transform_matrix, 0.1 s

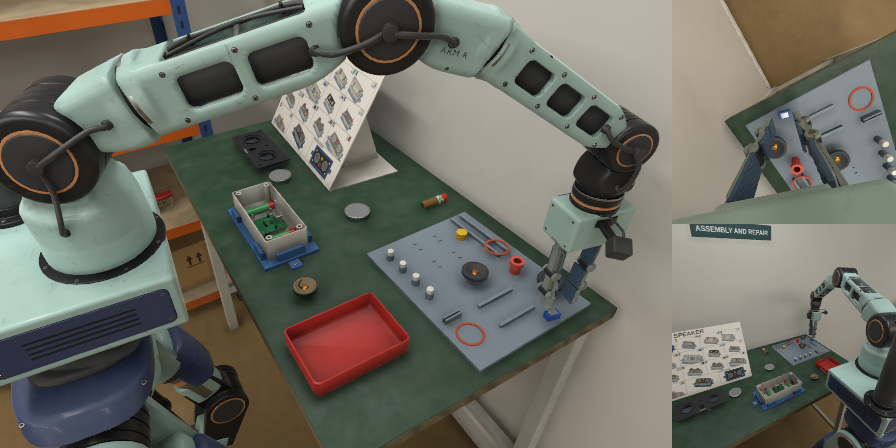R 654 -201 64, 0 0 -100, -99 14 0, 34. Base. Camera 119 -537 635, 31 72 -62, 91 -42 -3
matrix: -0.140 -0.990 -0.001 0.654 -0.990 0.140 -0.002 -0.201 0.003 0.001 -1.000 0.064; gripper: 0.034
base: 0.000 0.000 0.000

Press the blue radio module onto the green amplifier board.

matrix: -0.140 -0.990 0.004 0.654 -0.990 0.140 0.005 -0.200 -0.005 -0.003 -1.000 0.047
